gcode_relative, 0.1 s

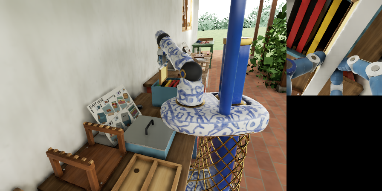R 129 -610 339, -4 2 -100, 91 -41 -4, 13, tips 0 -22 148, 7 8 144, -7 8 144. Base. Camera 310 818 649, 1 -92 -38, -100 2 -8

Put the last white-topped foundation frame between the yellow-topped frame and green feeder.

G91 G1 X-0.2 Y0.4 Z-16.2 A0.4 B0.3 C0.0 S0.0
